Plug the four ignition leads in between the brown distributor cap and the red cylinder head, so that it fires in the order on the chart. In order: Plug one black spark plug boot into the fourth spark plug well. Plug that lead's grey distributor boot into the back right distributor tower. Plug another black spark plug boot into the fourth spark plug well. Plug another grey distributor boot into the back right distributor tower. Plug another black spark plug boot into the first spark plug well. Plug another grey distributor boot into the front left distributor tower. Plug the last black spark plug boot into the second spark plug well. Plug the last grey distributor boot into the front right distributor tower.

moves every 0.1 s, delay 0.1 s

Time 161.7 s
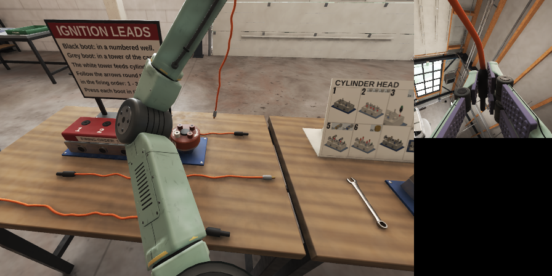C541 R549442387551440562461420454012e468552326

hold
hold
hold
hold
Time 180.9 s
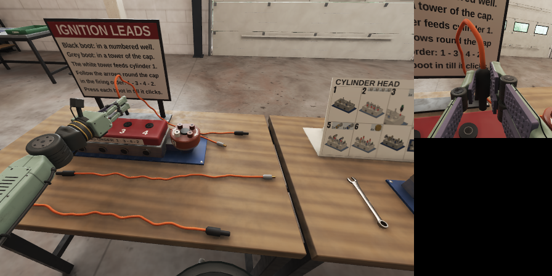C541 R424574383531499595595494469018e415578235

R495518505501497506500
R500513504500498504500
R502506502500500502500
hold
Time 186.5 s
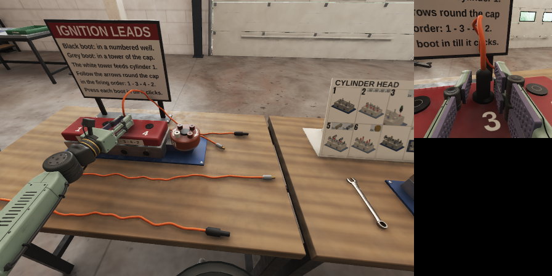C541 R423589382529502596596500471031e416585232

R496496478499499500500
R505489485499498498500
R518480497500496496500
R531476507500494494500
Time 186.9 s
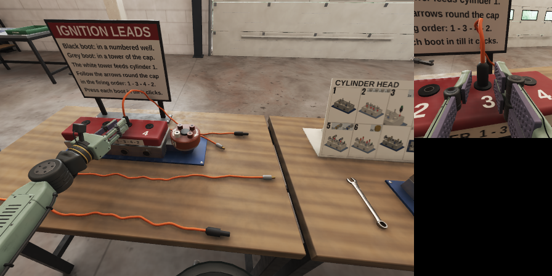C541 R423586375526503596596498474031e417581226

R542478512499491492500
R548483514498489491500
R551488516497488490500
R551493517496488489500e496482537
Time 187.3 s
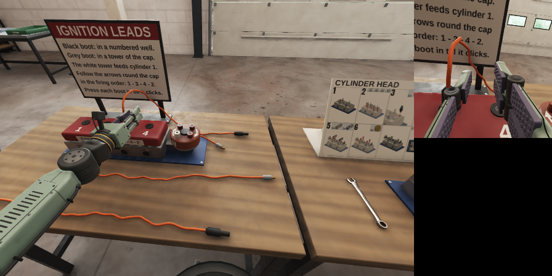C541 R441577380513503599598486487031e416572232

R552497518494488489500e497481547
R551501518492488490500
R551503518490488489500
R550505516488488489500
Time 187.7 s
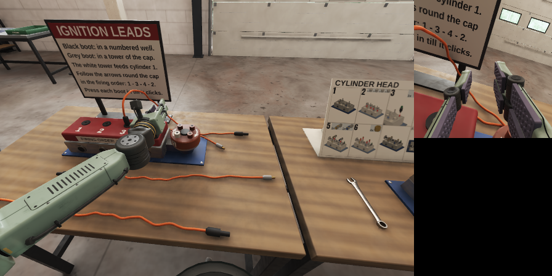C541 R463577388497512599595470507031e416562255

R548505513487490490500
R545505511486491491500
R542505509484491491500
R538505505484492491500e525483545
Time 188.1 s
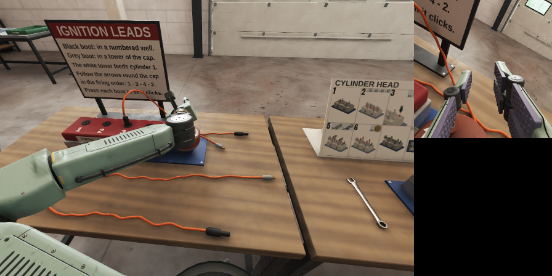C541 R484579393485532594587459528031e425550280

R535504502484494492500e521499541
R532506501483495492500e521501537
R530508499482495492500
R528508496482496493500
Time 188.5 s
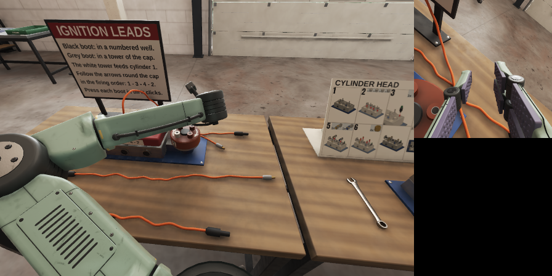C541 R498581394483556581578458546031e435548296

R524509494482496493500
R520510494482497493500
R517512493482497493500
R514514491482497494500
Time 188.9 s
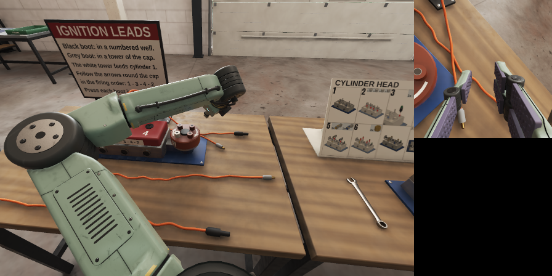C541 R508585392486577562572465560031e442548305

R511515491482497494500
R509516491481498495500
R506518491481498495500e511507513
R504519491482498495500e509508511
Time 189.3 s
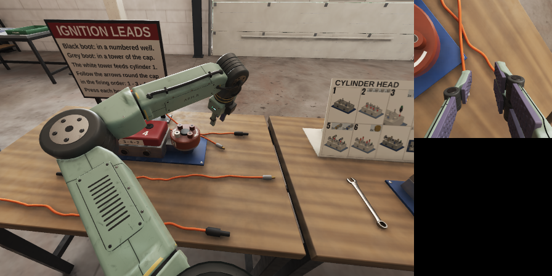C541 R513592388491592538567477571031e447551312

R502521491482498495500e508511511
R501522492482498495500e508506509
R500521495484498496500
R500518498488499497500
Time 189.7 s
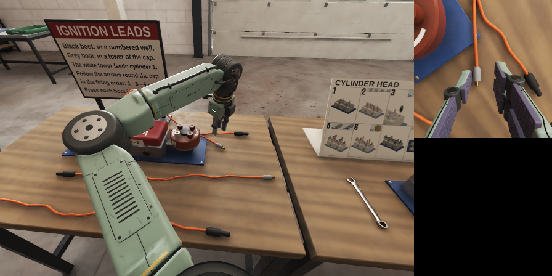C541 R514601384497599512563492577031e451554316

R500515499491499498500
R500510500494500499500
hold
hold
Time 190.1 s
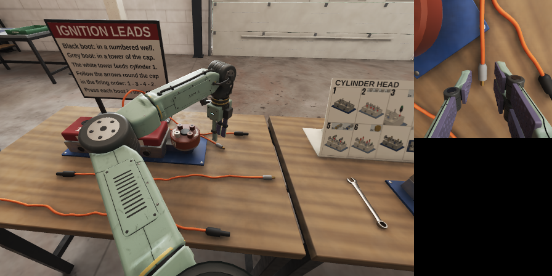C541 R514607384500600500562500578031e453558319

hold
R500509500
R500519500
R499522500e497509500
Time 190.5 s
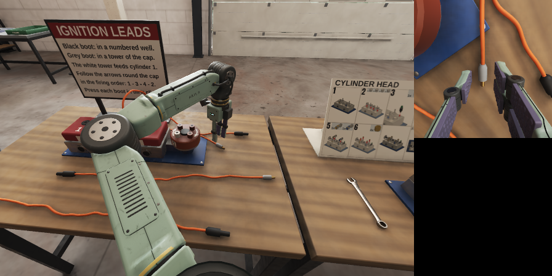C541 R514609384500600500563500578031e452560319

R499519500500501500500e498507500
R500514500e498507500
R500510500e499504500
R500505500
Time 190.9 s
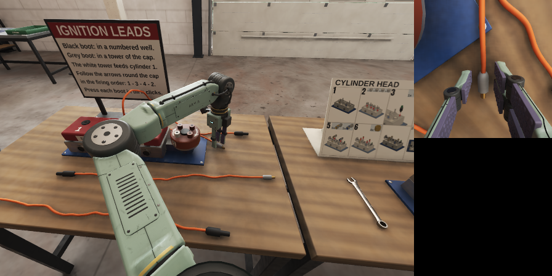C541 R514617384500600500563500577031e452563319

hold
hold
R500500500500500500469
hold
hold
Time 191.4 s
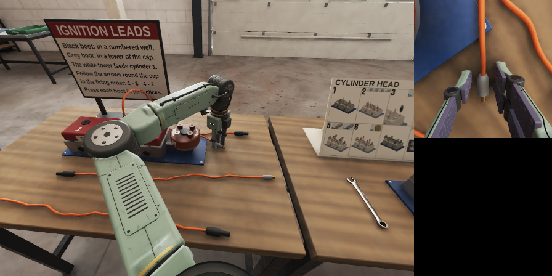C541 R514617384500600500563500577030e451563319

hold
hold
hold
hold
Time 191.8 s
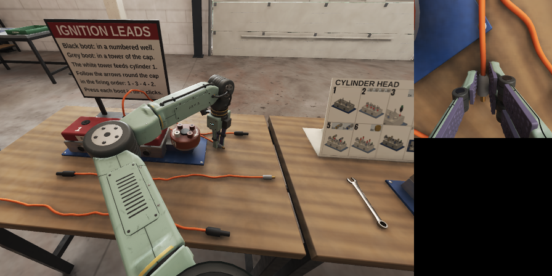C541 R514617384500600500563500577015e451563319

hold
R500498500
R500489500
R501478500502500501500
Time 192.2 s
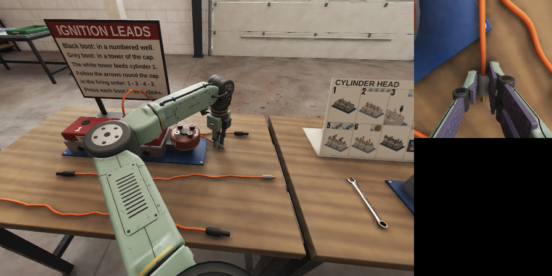C541 R514617384500600500563500577014e452562319

R502468501507502503500
R502464502511505504500e498476492
R500465502514507505500e494476488
R498468502516507505500e492479486
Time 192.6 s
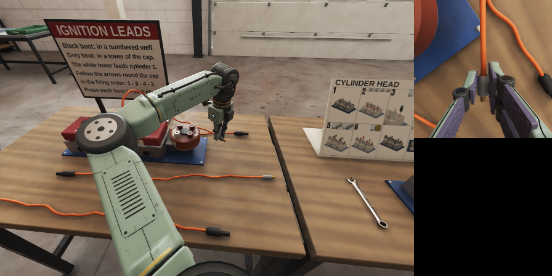C541 R514603384496599512567494574014e451553315

R496472502516507505500e489483484
R494474502516507505500e488485483
R491476503516507505500e486487481
R489478503516506505500e485492481
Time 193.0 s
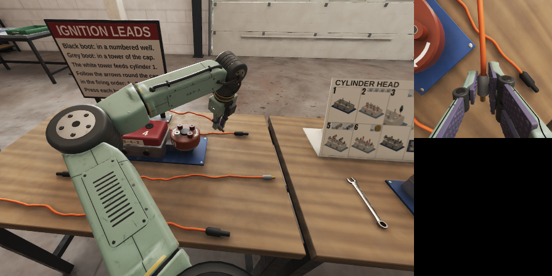C541 R512591385491593536575483563014e446547308

R487480502516506505500e483501483
R486481502516507505500e481510484
R484483502516507506500e480510482
R482483501517506507500e481504478
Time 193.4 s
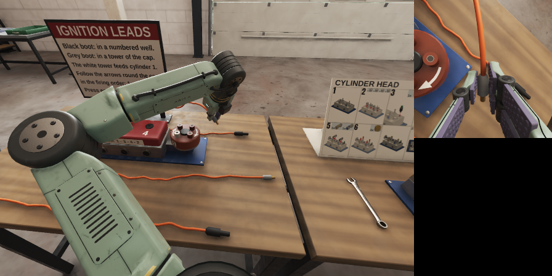C541 R507582386489581558583475550014e438549301

R481483501517506507500
R481485500516507507500
R480486500515507507500
R479487499515507507500
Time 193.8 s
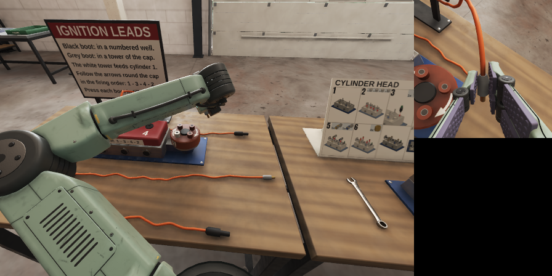C541 R498575386488563577590474535014e429551289

R479489498515507507500
R478491497516507507500
R477494496515507507500
R477497495515508508500
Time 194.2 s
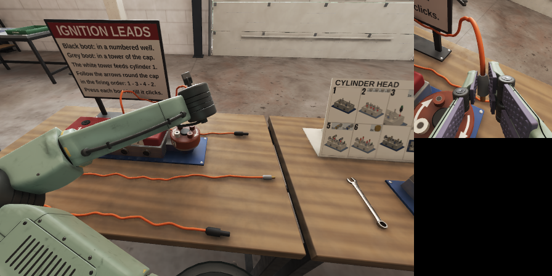C541 R489571385491543590595477520014e421558275

R478501494515508509500
R480505493514508509500
R481509492514509509500
R483512492514509508500
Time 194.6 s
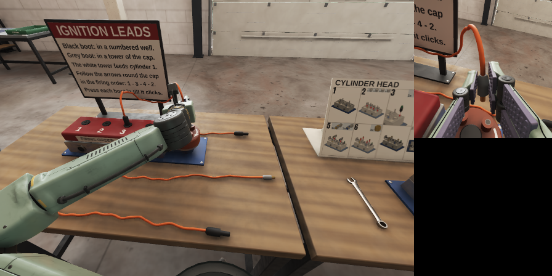C541 R480572383498522598599487504014e415573259

R488516494512507507500
R494518497510506506500
R499518500507504505500
R501516502505503503500
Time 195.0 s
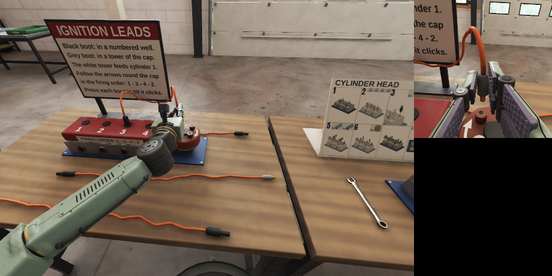C541 R476579381507506600600498493014e415590249

R501509502
hold
R499500500500500500500
hold
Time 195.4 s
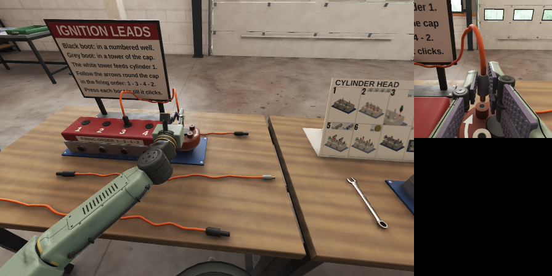C541 R476582381509503600600500491014e416594249

hold
hold
R500501501
R500503501
R500504501
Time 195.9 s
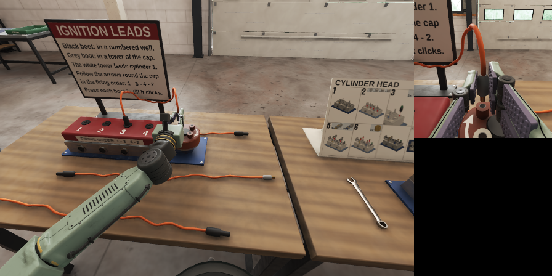C541 R476583381509503600600500491014e416594249

R499504501500500499500
R499504501
R500504500
R500504500
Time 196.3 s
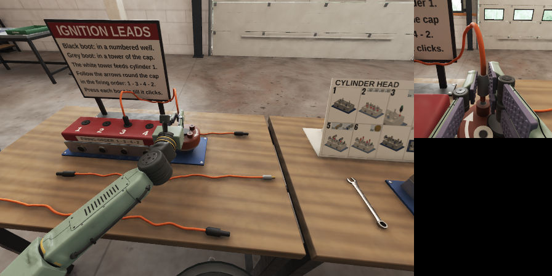C541 R476584382509503600600499491014e416596249

R500504500
R500505500499500500500
R500505500
R500506501
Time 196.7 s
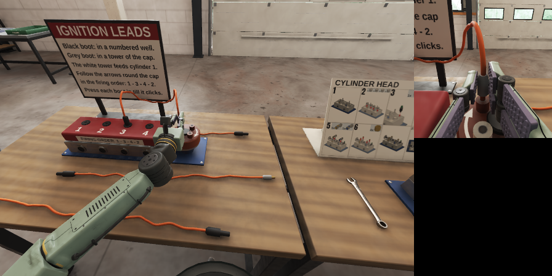C541 R476586382509504600600499491014e416597249

R499507501499500500500
R499508501
R499508501
R500509501
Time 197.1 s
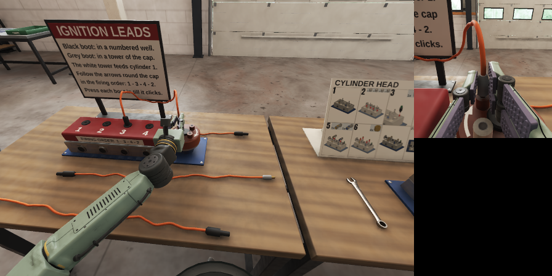C541 R476587382509503599600499491014e417598249

R500511501
R499512501
R499510501
R499508501
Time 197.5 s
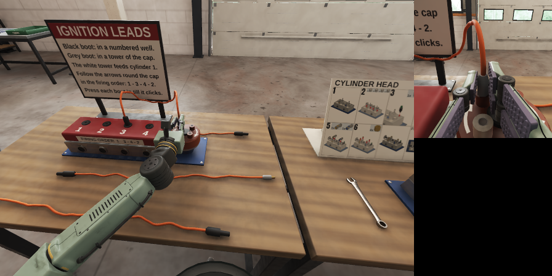C540 R476589382509502600600499491014e417601249

R499506501
R499504501498499500500
R500502501
R500500501
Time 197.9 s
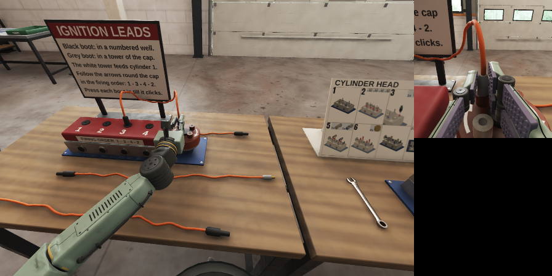C541 R476588382509503600600499491014e417600249

R499498501499500500500
R499497501
hold
hold
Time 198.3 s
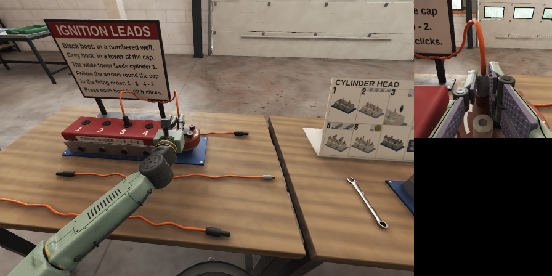C541 R476588382509504599600499491014e417598248

R500500500500500500500
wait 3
R500499500500500500516
R500498500501500500500
hold
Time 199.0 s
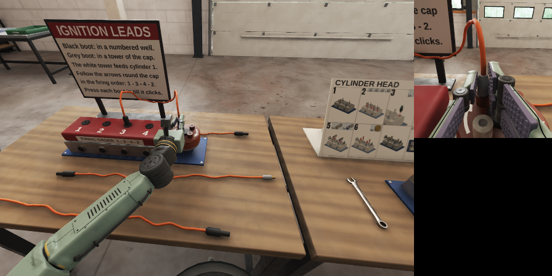C541 R476588382509504599600499491017e417598249

hold
R500500500
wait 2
R500500499
R499500495
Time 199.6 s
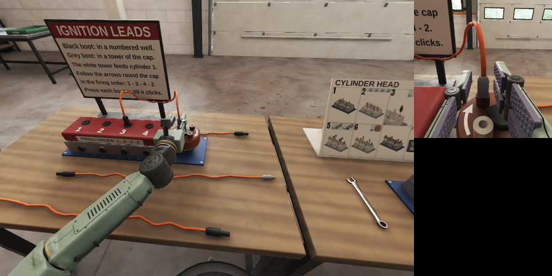C541 R476588382509504600600499491031e417598248

R497500486499501500500
R498499478498503500500
R501497475497506498500
R505494479495509495500
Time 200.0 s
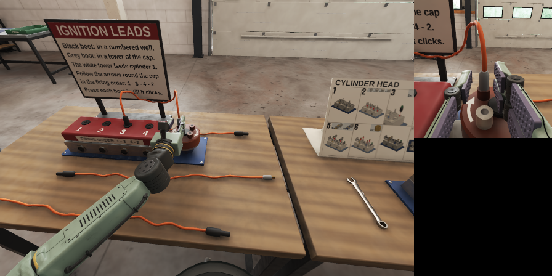C541 R475587375512505599599498488031e416593238

R513488491493510491500
R521484501491510488500
R529484505488507487500
R533487507487504488500
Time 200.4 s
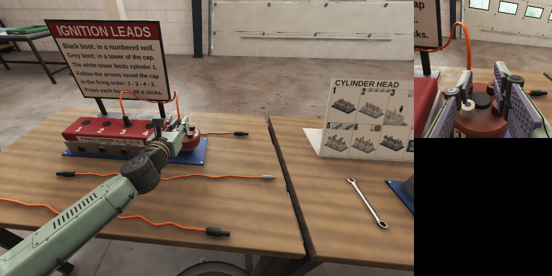C541 R482582372527514595595482476031e415574239

R534492511486500488500e501468537
R530497516486497488500e504476543
R527501518485495489500e506477544
R524503518485493490500e509480545
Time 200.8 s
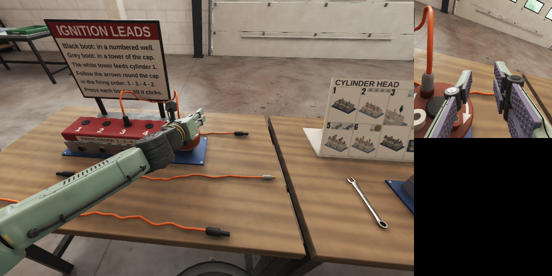C541 R495579377530528591590460483031e416561257

R522506518486491491500e511485545
R521508518486490491500e514484544
R519509517486490492500e516484541
R518508516486490493500
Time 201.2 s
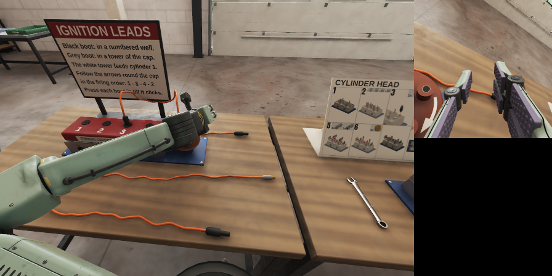C541 R505582385523543587584447504031e422555275

R518509516486489493500
R518509515486489493500
R518509513486489494500
R518508512486488494500
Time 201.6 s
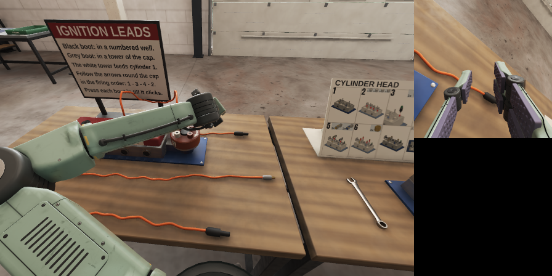C541 R513586392515559579576441529031e431550292

R517507512486488495500
R517507512486488495500e526504535
R517507510486488495500e525509533
R517508509486488495500e527507531
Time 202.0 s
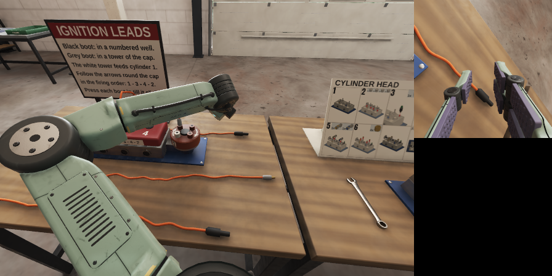C541 R520589397508574567564445554031e442550306

R517506508486488495500e528499526
R516507508486488495500
R516506507486488496500
R515507506486488497500
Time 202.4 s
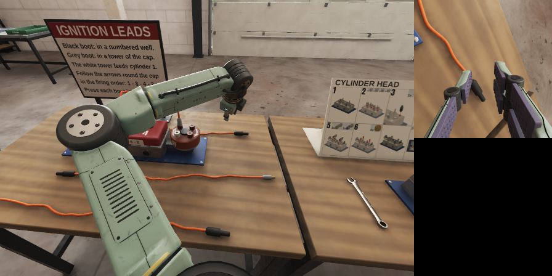C541 R527592400503586551548454575031e455550317

R515507505486488497500
R514507504486488496500
R513508504486487496500
R512510503486488497500
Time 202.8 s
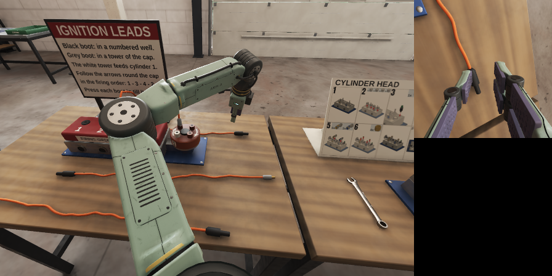C541 R533595402501595531531470590031e467552325

R511512502486489498500
R508514501486489498500
R505517500488490499500e522505509
R502518500490493500500e517503506
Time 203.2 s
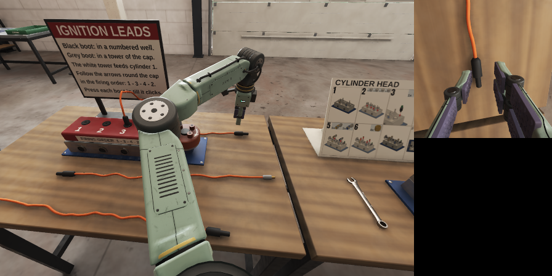C541 R537601403500599511514489598031e478555331

R500514500492495500500e513503505
R500510499494496500500
R500505500
hold
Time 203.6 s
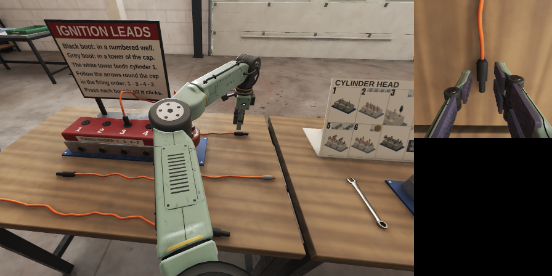C541 R538607403500600500507500600031e483557332

hold
R500509500
R501519500500501500500
R501523500
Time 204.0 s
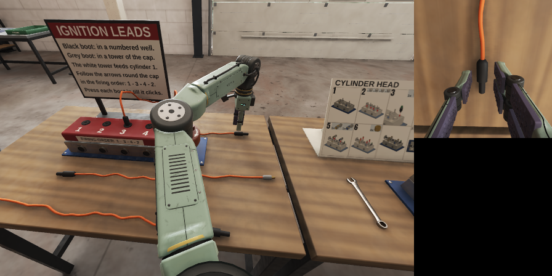C541 R538609403500600500507500600031e482559333

R500520500501501500500
R499515499
R500510499
R500505500
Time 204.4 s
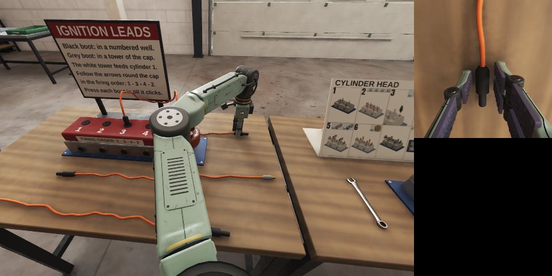C541 R538617403500600501508499600031e480562333

hold
R500500500
hold
R500500500500500500469
hold
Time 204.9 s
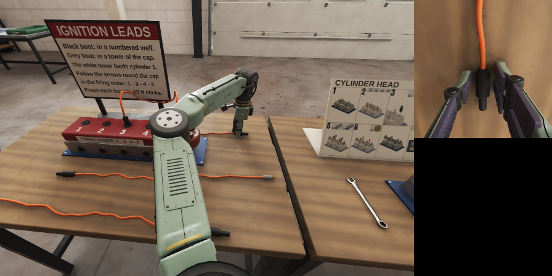C541 R538618403500600501508499600030e480563333

hold
hold
hold
hold
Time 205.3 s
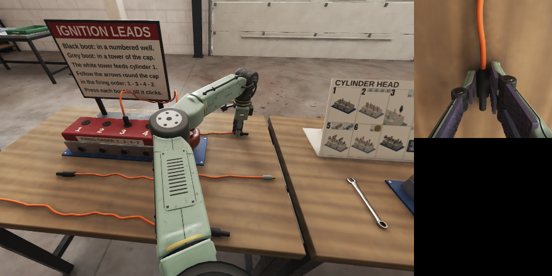C541 R538618403500600501508499600015e480563333

hold
hold
R501498500
R506490500e505492499
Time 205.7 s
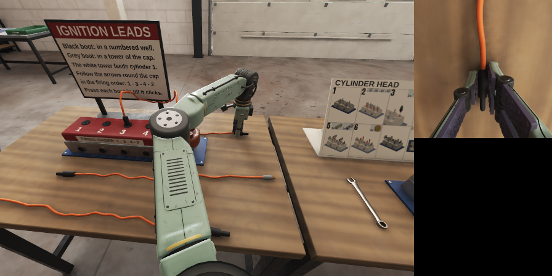C541 R538617403500600501508499600012e480563333

R511480499502501499500e505488499
R517469500506504498500e502485497
R521462501510507497500e499481495
R523458501513509496500e495479493
